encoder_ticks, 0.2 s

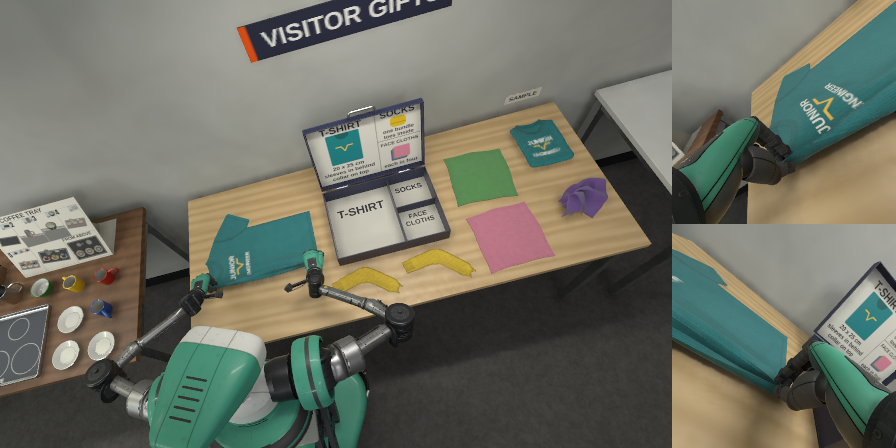R joints 48 67 -64 124 5 -57 78, 527 -216 834, 37 -1 -93, 93 -1 37, 0, tips 15 37 125, 21 53 126, 4 52 126, -13 47 122, -28 49 109. L joints 77 65 -88 121 -151 59 -107, 523 207 835, 14 -1 -99, -99 -1 -14, 0, tips 16 -37 126, 22 -52 126, 4 -52 125, -13 -48 122, -28 -49 109. Torso joints 220. Base. Camera -131 -415 2270, 48 4 -87, -20 -97 -16
2589,2805,1316,3462,2099,1398,2931,0,15,37,125,21,53,126,4,52,126,-13,47,122,-28,49,109,2928,2793,1042,3420,336,2719,836,0,16,-37,126,22,-52,126,4,-52,125,-13,-48,122,-28,-49,109,220,0,0,2048

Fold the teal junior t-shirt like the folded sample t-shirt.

2554,2820,1312,3485,2028,1400,2978,0,19,70,109,19,33,117,5,43,121,-12,47,122,-28,49,109,2912,2807,1037,3442,309,2719,857,0,19,-72,109,19,-32,117,5,-43,121,-12,-48,122,-28,-49,109,220,0,0,2048
